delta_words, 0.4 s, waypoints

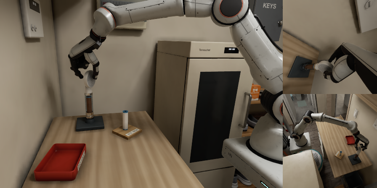R -246 165 852, 6 90 43, -99 0 14, 26, tips 21 33 176, 21 100 178, 9 62 105, -14 57 94, -30 56 85. Base. Camera 419, 1 28 96, 100 -3 0

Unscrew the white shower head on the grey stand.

R right 1 up 1 away 1 cw 6 close 8t500506500i500494500m500500500l500500500 B500500500
